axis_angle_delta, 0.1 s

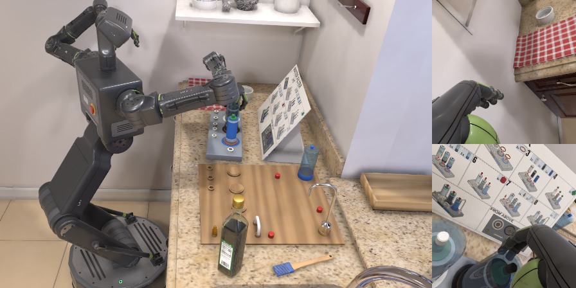R 502 -179 154, 0 0 -100, 69 -72 0, 52, tips 14 13 124, 24 79 125, 6 79 125, -10 43 56, -22 42 51. L 260 404 250, 0 -1 -100, -100 0 0, 96, tips 15 12 123, 21 -106 124, 4 -106 125, -13 -107 122, -28 -104 102. Base. Camera -466 -1403 1022, 48 67 -57, 83 -55 7

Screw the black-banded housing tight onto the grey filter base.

right position: 0.0 0.1 0.2; rotation: -0.01 0.00 -1.00 8.5; gripper: 3.7; thumb: 0.3 2.1 -0.3; index: -0.1 -1.0 -0.1; middle: 0.0 -1.2 -0.3; ring: 0.0 0.0 0.0; little: 0.1 0.0 0.0
left position: 0.0 0.0 0.0
base: 0.0 0.0 0.0
